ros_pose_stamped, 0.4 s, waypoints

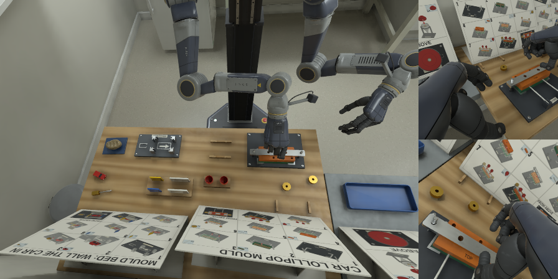R 459 122 913, 2 3 -100, 100 1 2, 22, tips 16 21 106, 17 73 108, 7 44 74, -10 40 66, -21 40 59. L 374 337 971, -1 -59 -81, -97 21 -14, 64, tips 15 -7 124, 24 -86 125, 6 -87 125, -10 -40 66, -22 -39 59. Base. Camera 805 -30 1647, -45 -12 -88, -7 99 -10
right_pose: {position: {x: 0.4585, y: 0.1218, z: 0.9127}, orientation: {x: -0.703, y: -0.711, z: -0.019, w: 0.002}}
right_gripper: {position: 0.0219}
right_thumb: {thumb_x: 0.0164, thumb_y: 0.0212, thumb_z: 0.1065}
right_index: {index_x: 0.0166, index_y: 0.0726, index_z: 0.1083}
right_middle: {middle_x: 0.0065, middle_y: 0.0435, middle_z: 0.0742}
right_ring: {ring_x: -0.0096, ring_y: 0.0401, ring_z: 0.0658}
right_little: {little_x: -0.0209, little_y: 0.0396, little_z: 0.0592}
left_pose: {position: {x: 0.3745, y: 0.3368, z: 0.9706}, orientation: {x: 0.578, y: -0.754, z: 0.243, w: 0.193}}
left_gripper: {position: 0.0644}
left_thumb: {thumb_x: 0.0151, thumb_y: -0.0069, thumb_z: 0.1244}
left_index: {index_x: 0.0236, index_y: -0.0860, index_z: 0.1253}
left_middle: {middle_x: 0.0062, middle_y: -0.0866, middle_z: 0.1253}
left_ring: {ring_x: -0.0098, ring_y: -0.0401, ring_z: 0.0659}
left_little: {little_x: -0.0216, little_y: -0.0388, little_z: 0.0594}
base: {forward: 0.0000, left: 0.0000, turn_left: 0.000}

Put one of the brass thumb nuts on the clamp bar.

right_pose: {position: {x: 0.4589, y: 0.1217, z: 0.9128}, orientation: {x: -0.703, y: -0.711, z: -0.019, w: 0.002}}
right_gripper: {position: 0.0924}
right_thumb: {thumb_x: 0.0174, thumb_y: -0.0110, thumb_z: 0.1240}
right_index: {index_x: 0.0223, index_y: 0.1019, index_z: 0.1258}
right_middle: {middle_x: 0.0065, middle_y: 0.1020, middle_z: 0.1260}
right_ring: {ring_x: -0.0096, ring_y: 0.0400, ring_z: 0.0657}
right_little: {little_x: -0.0207, little_y: 0.0396, little_z: 0.0593}
left_gripper: {position: 0.0645}
left_thumb: {thumb_x: 0.0151, thumb_y: -0.0076, thumb_z: 0.1244}
left_index: {index_x: 0.0236, index_y: -0.0858, index_z: 0.1253}
left_middle: {middle_x: 0.0062, middle_y: -0.0873, middle_z: 0.1253}
left_ring: {ring_x: -0.0099, ring_y: -0.0404, ring_z: 0.0657}
left_little: {little_x: -0.0207, little_y: -0.0388, little_z: 0.0588}
base: {forward: 0.0001, left: 0.0001, turn_left: 0.000}
